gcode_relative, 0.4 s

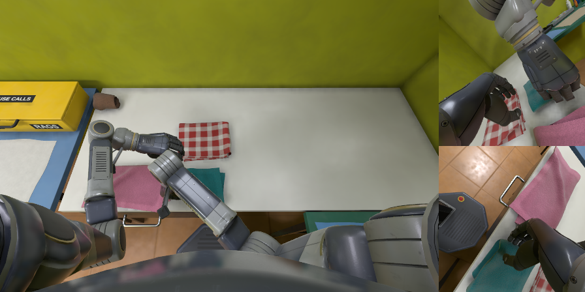R 271 118 830, 0 -54 -84, 3 84 -54, 29, tips 15 25 125, 21 69 125, 4 69 125, -13 69 121, -28 71 109. L 388 161 883, 0 -43 -90, 0 90 -43, 33, tips 15 -23 124, 21 -71 125, 4 -70 125, -13 -71 121, -28 -72 109. Base. Head 0 62. Camera 97 2 1530, 47 0 -88, 0 -100 0

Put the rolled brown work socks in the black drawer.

T1 G91 G1 X-4.4 Y1.9 Z22.2 A8.3 B0.0 C0.1 S28.6
T2 G91 G1 X0.0 Y0.0 Z0.0 A0.0 B0.0 C0.0 S32.7
